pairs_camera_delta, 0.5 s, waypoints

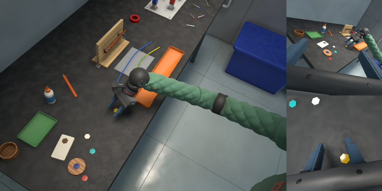R -140 69 1160, -59 70 41, -55 -72 42, 45. L -222 434 640, -21 -78 59, 97 -22 5, 110. Camera 1054, 11 -56 -82

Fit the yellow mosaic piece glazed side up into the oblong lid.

R: position x=+14 y=-18 z=+25 rotation rx=+0.0 ry=+0.0 rz=-0.2 grip=+3 | L: position x=+0 y=+0 z=+0
